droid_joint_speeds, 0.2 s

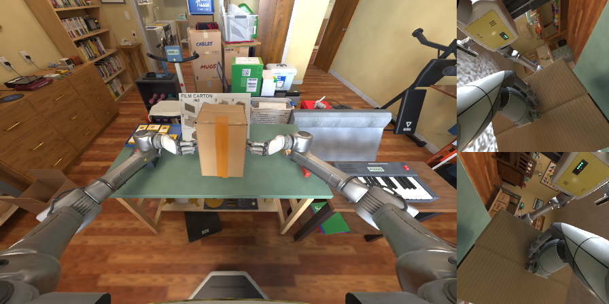R joints 37 41 -45 71 -29 71 4, 634 -89 1001, 47 87 -15, -84 49 24, 9, tips 16 38 134, 24 62 135, 6 64 135, -11 64 131. L joints 36 40 -37 65 -33 81 6, 636 137 1001, 44 -88 -15, 85 47 -24, 10, tips 16 -37 134, 25 -62 135, 6 -63 135, -11 -65 131. Torso joints 767. Base. Head 0 46. Camera 137 0 1467, 69 0 -72, 0 -100 0

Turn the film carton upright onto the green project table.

[-0.04, -0.07, 0.15, -0.06, -0.28, 0.14, -0.97, 0.85, 0.000, 0.000, 0.000, 0.000, 0.000, 0.000, 0.005, 0.002, 0.000, 0.000, 0.000, 0.000, -0.03, -0.04, 0.13, -0.01, -0.28, 0.10, -0.99, 0.84, 0.000, 0.000, 0.000, -0.003, -0.006, 0.002, -0.002, -0.005, 0.004, 0.000, 0.000, 0.000, 0.000, 0.000, 0.000, 0.00, 0.00, 0.00]
